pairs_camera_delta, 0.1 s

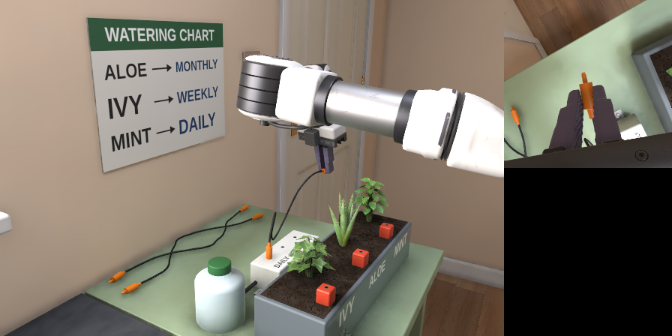R 182 -4 1075, 19 87 45, 66 23 -71, 12. Base. Camera 492, 0 -96 -29

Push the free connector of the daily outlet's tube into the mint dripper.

position x=+23 y=-23 z=-52 rotation rx=-7.0 ry=+9.0 rz=+12.0 grip=-12 | base forward=+0 left=+0 turn_left=+0.0
